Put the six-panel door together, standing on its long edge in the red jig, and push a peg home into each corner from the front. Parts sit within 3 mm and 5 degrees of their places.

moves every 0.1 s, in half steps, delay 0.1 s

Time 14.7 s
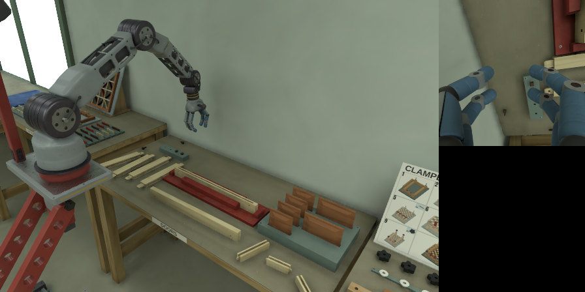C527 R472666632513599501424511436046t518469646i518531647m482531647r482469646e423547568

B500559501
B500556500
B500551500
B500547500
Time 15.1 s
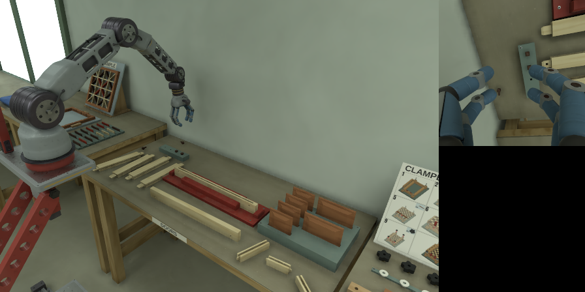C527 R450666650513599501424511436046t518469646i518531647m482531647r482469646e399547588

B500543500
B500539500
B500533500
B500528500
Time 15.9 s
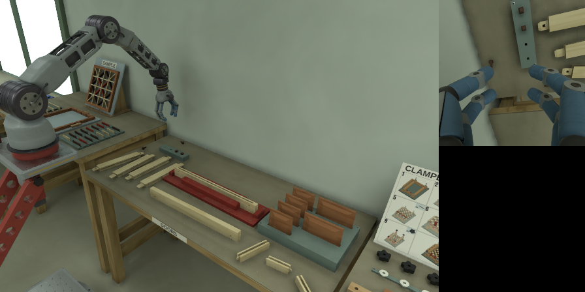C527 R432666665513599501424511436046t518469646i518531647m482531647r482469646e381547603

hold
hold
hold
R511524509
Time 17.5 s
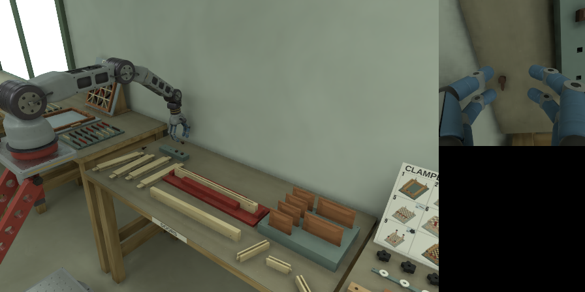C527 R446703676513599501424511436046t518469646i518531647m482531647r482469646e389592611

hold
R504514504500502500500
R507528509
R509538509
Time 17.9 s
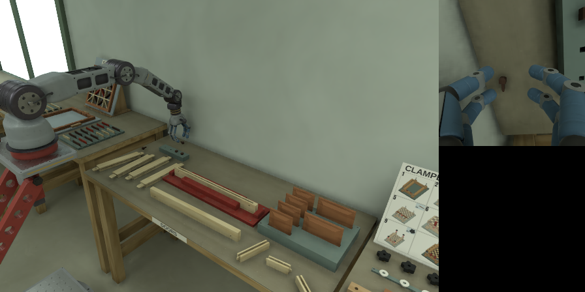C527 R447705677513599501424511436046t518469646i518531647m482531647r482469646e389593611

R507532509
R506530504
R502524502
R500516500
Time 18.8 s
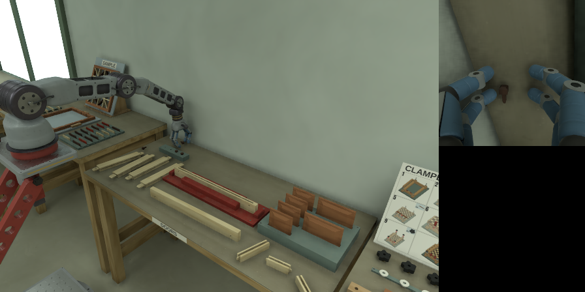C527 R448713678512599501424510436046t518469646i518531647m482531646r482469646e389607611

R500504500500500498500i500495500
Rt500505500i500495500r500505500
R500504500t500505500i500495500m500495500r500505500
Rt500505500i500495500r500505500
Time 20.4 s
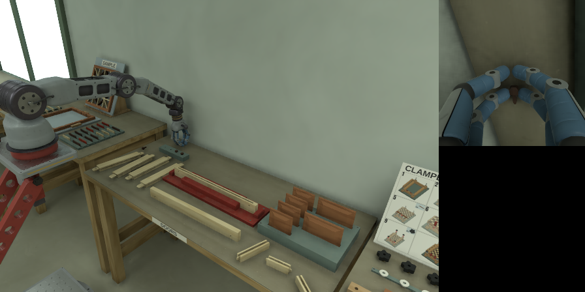C527 R448713678513599501424511436000t518491646i518507647m482516647r482489647e389607611

Rt500504500r500500499
Rt500503498i500494497m500494498r500507497
Rt500504497i500492495m500491497r500510496
Rt500502498i500494497m500494498r500507498
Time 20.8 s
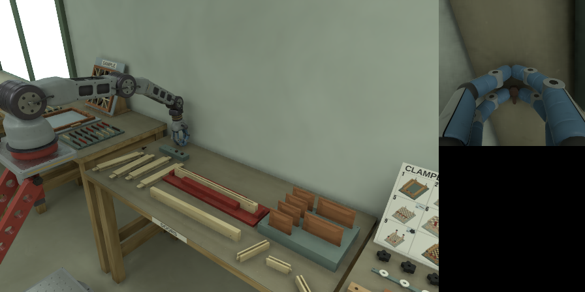C527 R448713678513599501424511436000t518493646i518505646m482516646r482490646e389607611

hold
hold
hold
hold
hold
Rt500502499i500496498
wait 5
Rt500502499
hold
hold
R500466500
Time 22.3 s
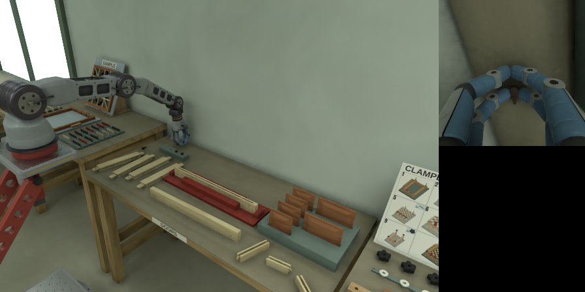C527 R448713678513599501424511436000t518492646i518505646m482516646r482490647e389607611

R498432496
R490412477502506502500
R475426450502514506500
R463452425503520508500
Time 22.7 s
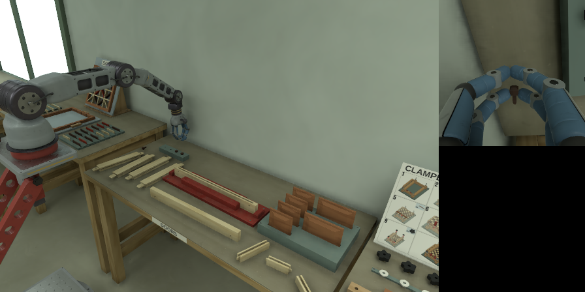C527 R446700675512599502422511439000t518492646i518505646m482516646r482490647e390584610

R454482409503526510500
R449498398503530512500
R449498398503530510500
R449500398501532508500
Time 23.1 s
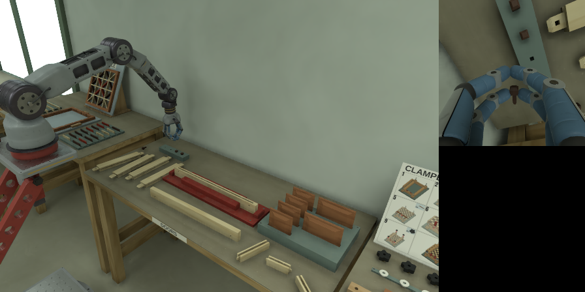C527 R436696656506600504411507455000t518492646i518505646m482516646r482490647e391563603

R447502398501532508500
R449500398499534508500
R451500398499534508500
R449500400500534506500
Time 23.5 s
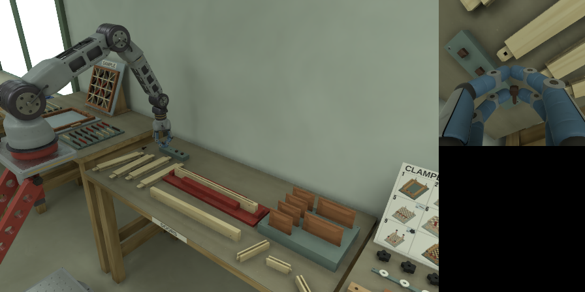C527 R427696637503600504403504475000t518492646i518505646m482516646r482490647e391553598

R449500398498534506500
R449500400498534504500
R451500400496536504500
R449500402496536504500
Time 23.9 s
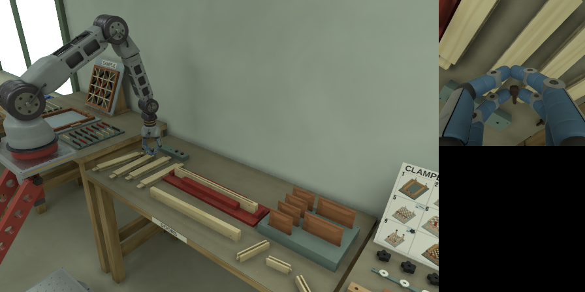C527 R416696616500600504400500500000t518492646i518505646m482516646r482490647e392545591

R449500400496536502500
R449500400494536502500
R449500400494536502500
R449500400492536499500
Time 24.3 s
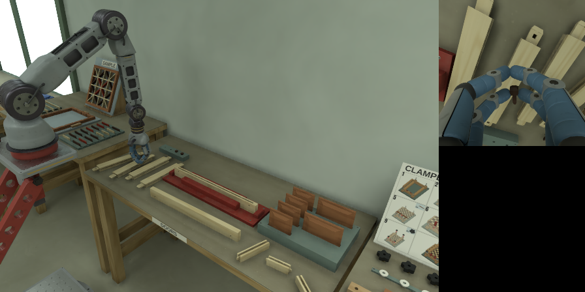C527 R404696593499600500405499530000t518492646i518505646m482516646r482490647e395539584

R447500400492536499500t500502499
R447502400490538499500
R449506402490536497500
R456524417490530497500
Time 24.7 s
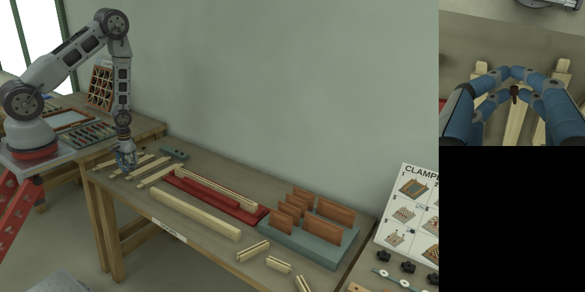C527 R394696574499600495414502552000t518492646i518505646m482516646r482490647e398539580

R466544438492522497500
R480564465494514500500
R493570487498506500500
R500560500
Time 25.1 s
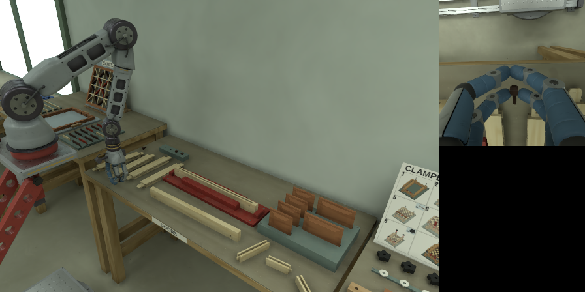C527 R386706560499600490425506566000t518492646i518505646m482516646r482490647e407554580

R500540500
R500520500
hold
hold
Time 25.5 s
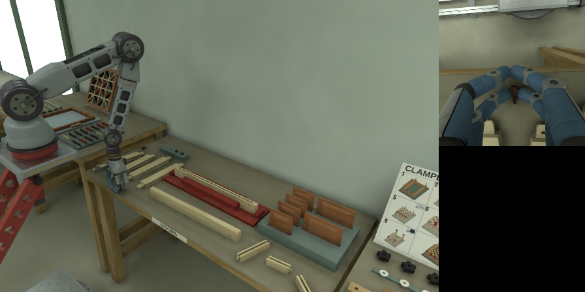C527 R386713560500600490425506566000t518492646i518505646m482516646r482490647e409560582

hold
Rt500500499i500499499m500496499r500504498
Rt500492500i500509500m500502499r500495499
Rt500484501i500519501m500509500r500486500
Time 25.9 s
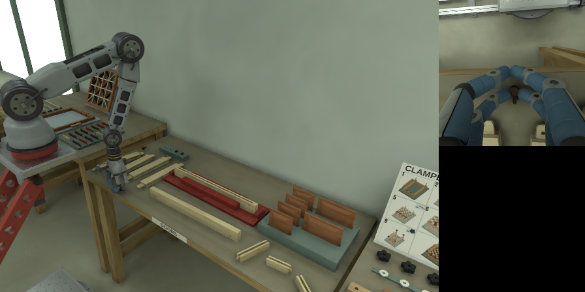C527 R386713560500600490425506566000t518491646i518505646m482516647r482490647e409560582

Rt500483501i500522501m500511500r500484500
Rr500487501
Ri500507500r500493500
hold
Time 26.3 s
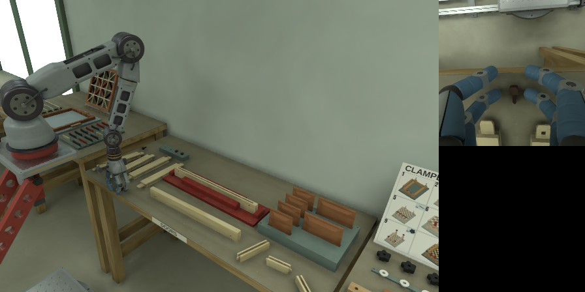C527 R386713560500600490425506566037t518473647i518527647m482527646r482474647e409560582

hold
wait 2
R500486500
R500464502
R501448518500500502500
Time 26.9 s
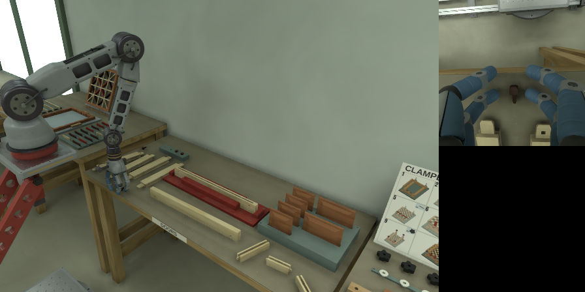C527 R387711560500600490425506566038t518473647i518527647m482527646r482473646e408557581

R505446548501498508500
R509456577501498512500
R512476595501498514500
R511490605501500516500
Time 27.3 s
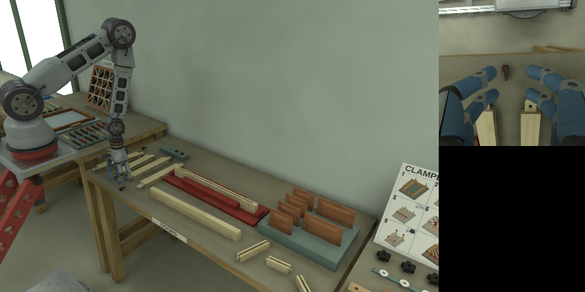C527 R388701572494599491424501565038t518473647i518527647m482527646r482473646e398545585

R511492607499500518500
R513490607497500516500
R515492609495500516500
R513494607495500516500
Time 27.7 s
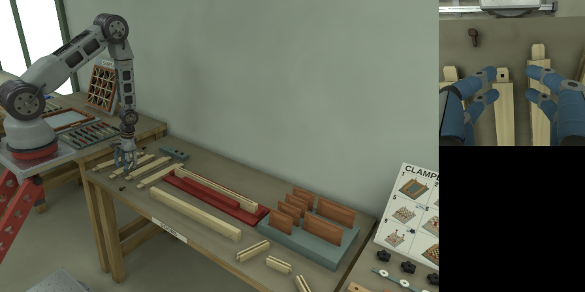C527 R389700591484598490424494565038t518473647i518527647m482527646r482473646e392544591

R511494607495500516500
R509494607493500514500
R511494609491500513500
R511494607491500511500
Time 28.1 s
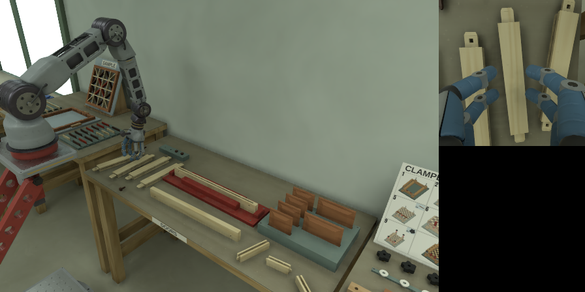C527 R391698614473595485425489565038t518473647i518527647m482527646r482473646e387550599

R511494607489498511500
R509494607487498511500
R511496607487500509500
R511496607487500507500
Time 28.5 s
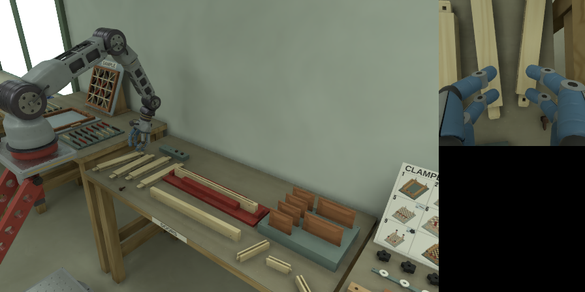C527 R394697637466591477425489565038t518473647i518527647m482527646r482473646e384562608

R511498607487498507500
R508512585490498505500
R503532546494498504500
R501536516
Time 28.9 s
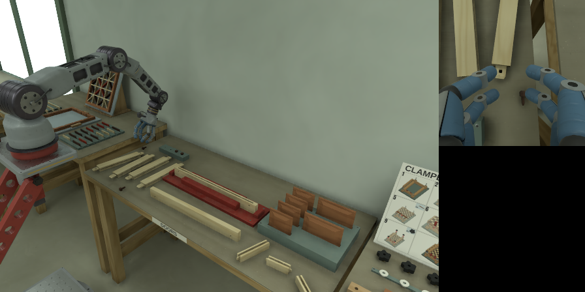C527 R395698659461586467425491566038t518473647i518527647m482527646r482473646e381587617

R502520504
hold
hold
R500500500
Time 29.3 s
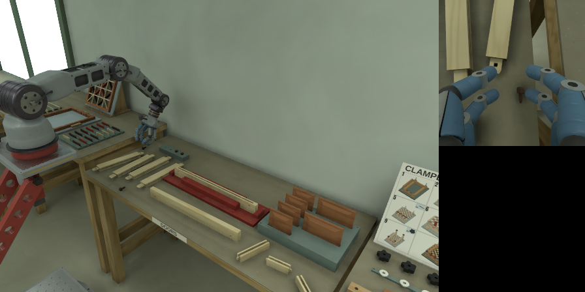C527 R396701660461586467425491565038t518473647i518527647m482527646r482473646e381590617

R498508504
R493524508
R489534509500500498500
R489536507
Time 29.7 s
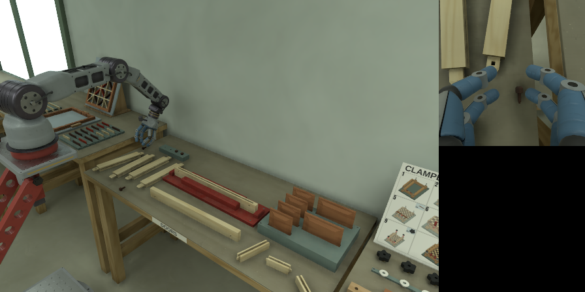C527 R395706661461586467425491566038t518473647i518527647m482527646r482473646e380594618

R492530505
R496528502
R500520502
R502514500
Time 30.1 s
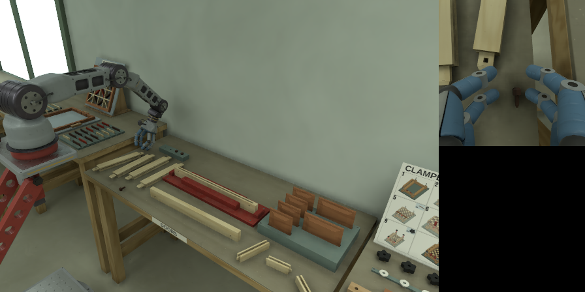C527 R393711662462586467425492565038t518473647i518527647m482527646r482473646e379598618

R502506500
R500506500
Rr500499501
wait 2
R500506500502500502500t500503500i500496500m500497500r500501501
Rt500505500i500495500m500495500r500503501
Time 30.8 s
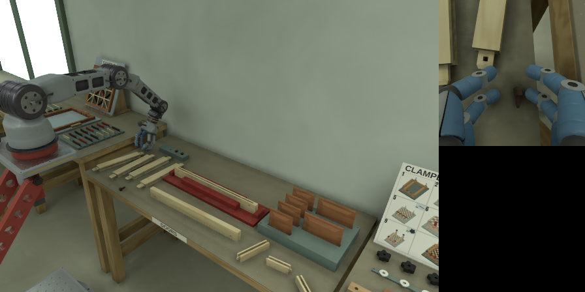C527 R394712662462586467425492566037t518473647i518526647m482527646r482474646e379600618

Rt500505500i500495500
Rt500505500i500495500m500495500r500503501
R498506500t500505500i500495500m500495500r500504501
Rt500505500i500495500m500495500
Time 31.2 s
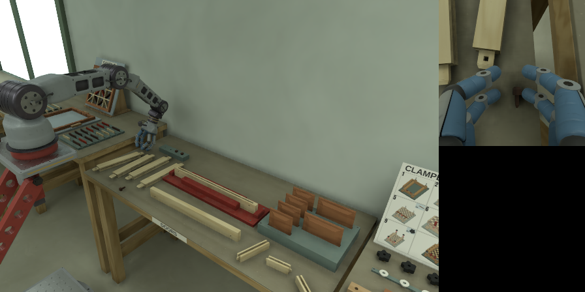C527 R394711662462586467425492566024t518480647i518520647m482521646r482475646e380600618

Rt500505500i500495500m500495500r500504500
Rt500505500i500495500m500495500r500505500
Rt500505500i500495500m500495500
Rt500505500i500494500m500495500
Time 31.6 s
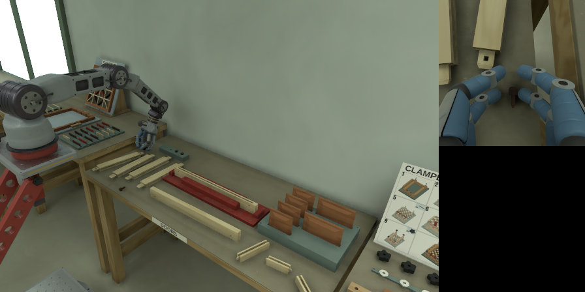C527 R394712662462586467425492566011t518487647i518514647m482515647r482477646e380600618

Rt500505500i500494500m500495500r500504500
Rt500505500i500494500m500495500r500504500
Rt500505500i500494500m500495500
Rt500505500i500495500m500495500
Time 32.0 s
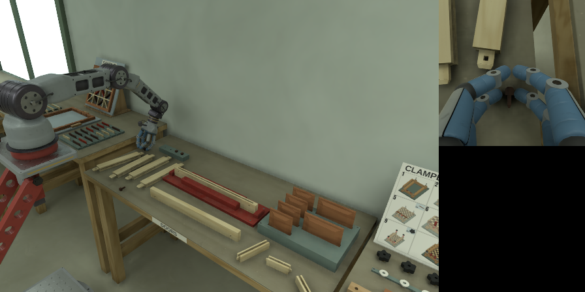C527 R394712662462586467425492566000t518493647i518508647m482509647r482478646e380600618

Rm500495500r500504501
Ri500497499
hold
Rt500503499i500495498m500497499r500502500
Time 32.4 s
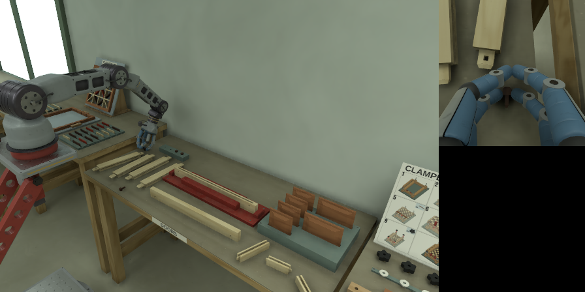C527 R394711662462587467425492566000t518494647i518507648m482506647r482478647e380599618

Rt500505497i500491496m500494497r500505498
hold
Rt500505498r500506499
hold
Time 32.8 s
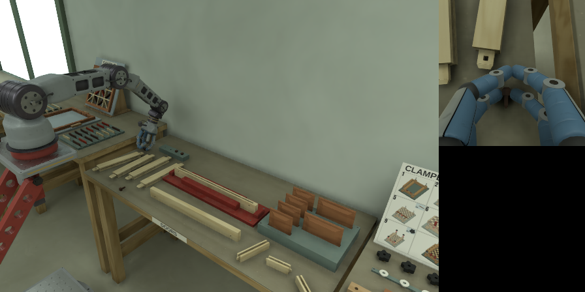C527 R394712662462586467425492566000t518494647i518506647m482504646r482478646e380600618

Ri500492497
hold
Rt500504498i500493497
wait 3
R496472500t500504498
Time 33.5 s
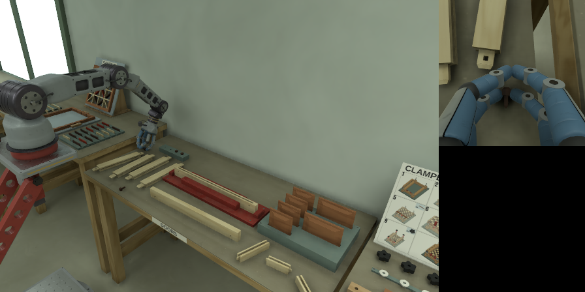C527 R394712662462586467425492566000t518494647i518506647m482504646r482478646e380600618

R498438496i500494497
R502416476498498498500t500503498
R507424450496498496500
R509450422494496494500
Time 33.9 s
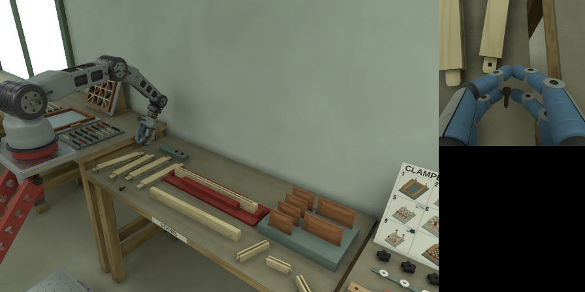C527 R394699658463587467424493565000t518494647i518506647m482504646r482479647e380581617

R511480402494494494500
R509496394492492493500
R513498393492490493500
R513498395494490496500t500503498i500495497
